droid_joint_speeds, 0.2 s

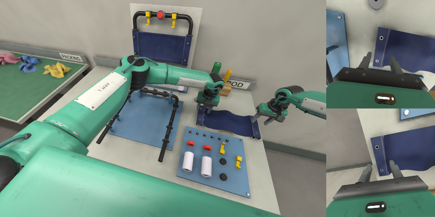R joints 93 52 -117 84 -85 66 -149, 637 -405 868, 0 0 -100, 2 100 0, 55. L joints 85 -1 -107 64 -87 73 -116, 638 -94 869, 0 0 -100, -2 -100 0, 54. Torso joints 666. Base. Head 15 51. Camera 130 17 1452, 61 17 -78, 26 -97 0

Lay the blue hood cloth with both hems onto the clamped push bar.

[-0.09, -0.02, 0.00, -0.02, -0.04, -0.10, 0.04, 0.50, -0.08, 0.00, -0.02, -0.05, -0.04, -0.09, -0.08, 0.51, 0.000, 0.000, 0.000, 0.00, 0.00, 0.00]
